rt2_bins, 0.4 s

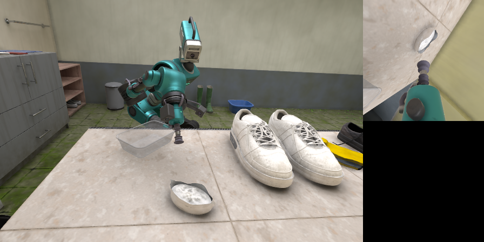R 528 -686 748, 52 -58 -63, 78 1 63, 40. Camera 721 -1020 968, -45 80 -39, 86 51 6

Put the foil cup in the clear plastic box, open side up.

0 159 90 109 146 95 93 0
